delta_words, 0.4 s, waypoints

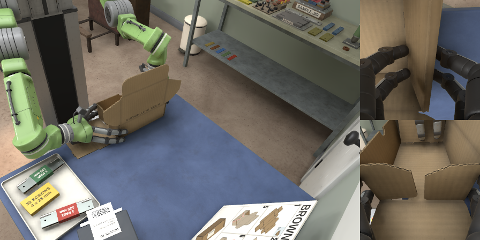R -139 673 617, 68 29 67, 70 0 -71, 126, tips 19 -77 145, 18 77 145, -18 76 145, -18 -77 145. L 11 670 729, 7 99 -8, 74 0 67, 27, tips 18 20 145, 18 -22 145, -18 -21 145, -18 21 145. Base. Camera 700, 11 71 70, 99 -16 0

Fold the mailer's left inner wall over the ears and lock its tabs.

R right 0 tipaway 0t500500499i500499500m500499501r500500500 L left 1 up 23 away 2 tipaway 1 tipleft 1 open 16t500505501i500491502m500495501r500505500 B500500500
